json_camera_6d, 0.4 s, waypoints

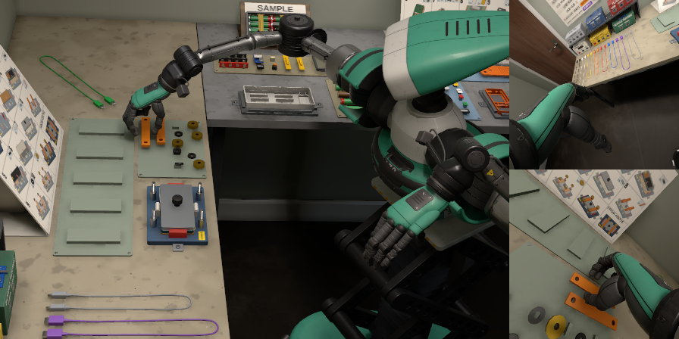R -283 -103 2194, -9 81 59, -99 1 -16, 34, tips 15 22 124, 24 71 125, 6 71 125, -10 40 66, -21 40 59. L 257 143 1553, -10 80 59, 88 -20 43, 96, tips 15 12 123, 21 -106 124, 4 -106 125, -13 -107 122, -28 -104 102. Base. Camera 1247, 10 -81 -58
{"right": {"position": [-0.283, -0.103, 2.194], "rotation": [0.130, 0.592, -0.795, -0.988, 0.006, -0.157], "gripper": 0.034, "thumb": [0.015, 0.022, 0.124], "index": [0.024, 0.071, 0.125], "middle": [0.006, 0.071, 0.125], "ring": [-0.010, 0.040, 0.066], "little": [-0.021, 0.040, 0.059]}, "left": {"position": [0.257, 0.143, 1.553], "rotation": [-0.464, -0.561, 0.686, 0.880, -0.203, 0.429], "gripper": 0.096, "thumb": [0.015, 0.012, 0.123], "index": [0.021, -0.106, 0.124], "middle": [0.004, -0.106, 0.125], "ring": [-0.013, -0.107, 0.122], "little": [-0.028, -0.104, 0.102]}, "base": [0.000, 0.000, 0.000]}

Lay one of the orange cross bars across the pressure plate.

{"right": {"position": [-0.284, -0.092, 2.202], "rotation": [0.129, 0.593, -0.795, -0.988, 0.006, -0.156], "gripper": 0.013, "thumb": [0.016, 0.034, 0.123], "index": [0.024, 0.066, 0.124], "middle": [0.006, 0.065, 0.124], "ring": [-0.010, 0.041, 0.065], "little": [-0.021, 0.040, 0.058]}, "left": {"position": [0.257, 0.143, 1.553], "rotation": [-0.464, -0.561, 0.686, 0.880, -0.203, 0.429], "gripper": 0.096, "thumb": [0.015, 0.012, 0.123], "index": [0.021, -0.106, 0.124], "middle": [0.004, -0.106, 0.125], "ring": [-0.013, -0.107, 0.122], "little": [-0.028, -0.104, 0.102]}, "base": [0.000, 0.000, 0.000]}
